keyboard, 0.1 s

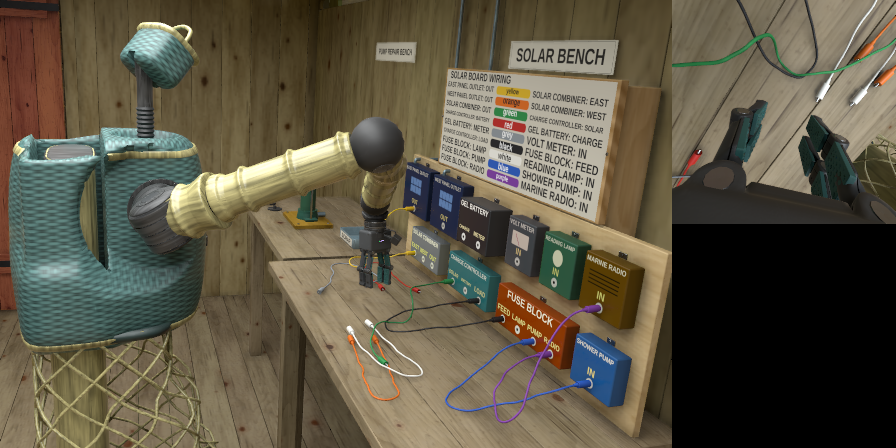R 148 617 1734, 6 99 -9, -82 0 -58, 54. Base. Camera 726, 1 26 97, 100 -5 0

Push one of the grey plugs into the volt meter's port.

> a15 f1 w18 e5
